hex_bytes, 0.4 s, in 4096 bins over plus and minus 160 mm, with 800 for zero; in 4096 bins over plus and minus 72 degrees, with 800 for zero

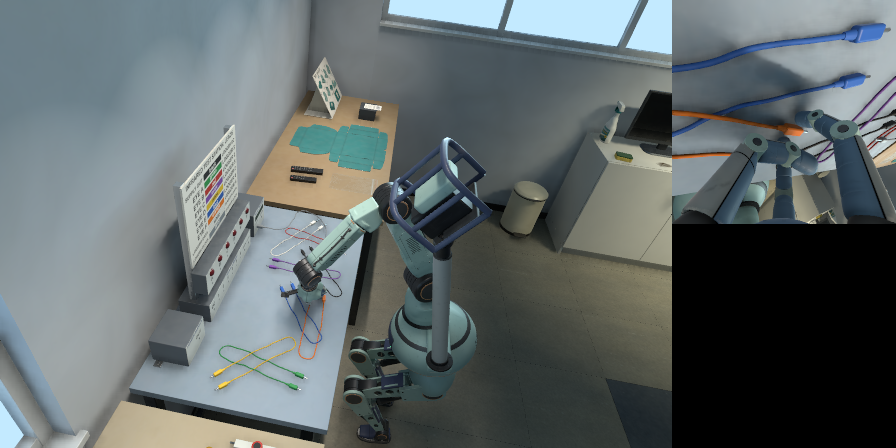R 28 1223 1122, 8 91 40, 18 -41 90, 32, tips 0 27 108, 20 11 147, -19 11 147. Base. Camera 1236, 6 61 79, 100 -10 0

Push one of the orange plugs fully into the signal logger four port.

800800800800800800F8180080080075278B7C78B97967A9800800800
